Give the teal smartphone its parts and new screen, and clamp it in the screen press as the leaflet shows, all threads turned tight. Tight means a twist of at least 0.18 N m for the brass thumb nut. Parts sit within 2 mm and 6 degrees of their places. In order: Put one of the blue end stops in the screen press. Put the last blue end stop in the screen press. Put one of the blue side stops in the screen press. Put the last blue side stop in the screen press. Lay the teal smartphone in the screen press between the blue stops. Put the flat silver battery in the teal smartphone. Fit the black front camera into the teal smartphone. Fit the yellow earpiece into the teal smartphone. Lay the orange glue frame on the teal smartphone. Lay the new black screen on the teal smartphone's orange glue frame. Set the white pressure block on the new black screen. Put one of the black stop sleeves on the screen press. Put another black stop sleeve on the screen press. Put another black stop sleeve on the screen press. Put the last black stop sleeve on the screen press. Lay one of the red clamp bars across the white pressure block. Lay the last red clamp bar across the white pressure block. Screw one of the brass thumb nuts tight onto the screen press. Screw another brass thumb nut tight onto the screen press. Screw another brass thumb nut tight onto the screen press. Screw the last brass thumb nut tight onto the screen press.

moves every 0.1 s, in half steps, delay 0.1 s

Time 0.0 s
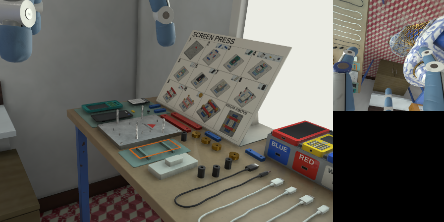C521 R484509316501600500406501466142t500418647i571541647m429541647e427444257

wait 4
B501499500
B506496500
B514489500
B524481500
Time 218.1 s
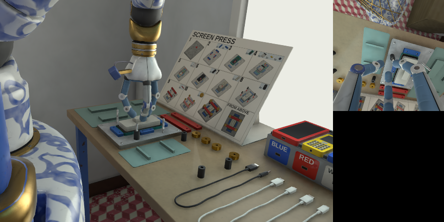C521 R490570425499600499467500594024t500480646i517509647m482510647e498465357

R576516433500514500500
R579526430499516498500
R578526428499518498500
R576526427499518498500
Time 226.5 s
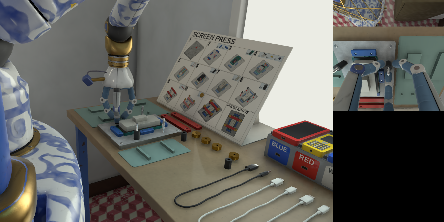C521 R469584452499600500490500600023t500481646i517510647m483510647e496474390

R500458500
R505440496
R515434489
R540448473
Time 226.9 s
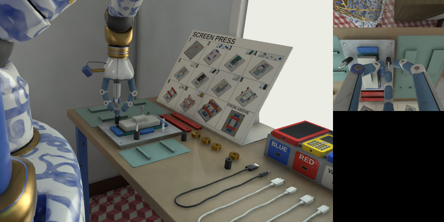C521 R470575452499600501491499600024t500481646i517510647m483510647e495469386

R566468457
R585492443
R595510435
R597520435
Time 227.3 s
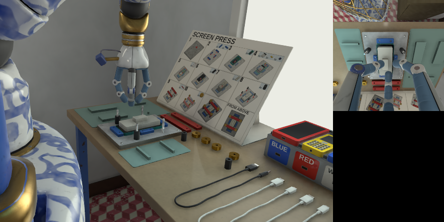C521 R482568443499600501491499600024t500481646i517510647m483510647e496465372

R597520435
R598520437
R598518437
R597518435
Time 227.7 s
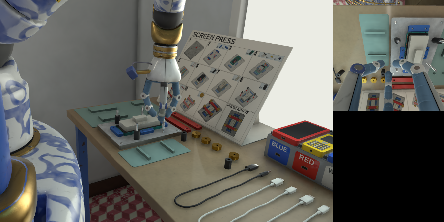C521 R504572429499600501491499600024t500481646i517510647m483510647e501469358

R597518435499502498500
R597518435
R597518435
R592518438
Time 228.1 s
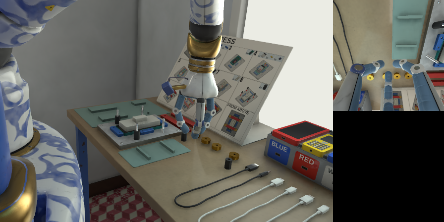C521 R525576415499600501491499600024t500481646i517510647m483510647e504474346

R582518446
R554522465
R526524482
R509516495
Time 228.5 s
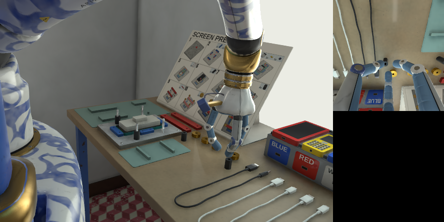C521 R541581403499600500491500600024t500481646i517510647m483510647e506481339

hold
hold
hold
hold
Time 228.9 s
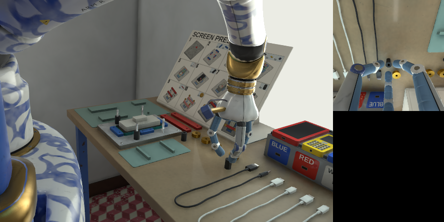C521 R543583403500600500491500600024t500481646i517510647m483510647e507482339

R500500500
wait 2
R500508500
R500518500
R500520500
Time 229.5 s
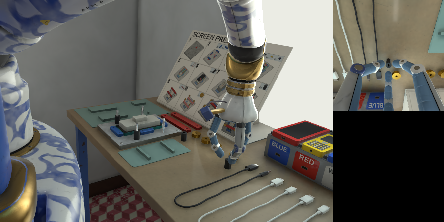C521 R543584402500600500491500600024t500481646i517510647m483510647e507483339

R500516500
hold
hold
hold
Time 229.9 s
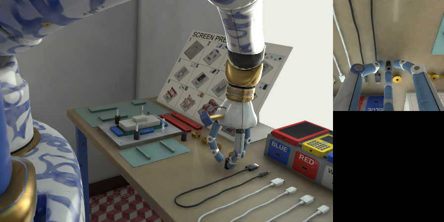C521 R543587403500600500491500600024t500481646i517510647m483510647e508484340

Rt500504500i496497500m505498500
hold
Rt500504500i495497500m505497500
Rt500504501i495498500m505497500
Rt500504501i495498500m505497500
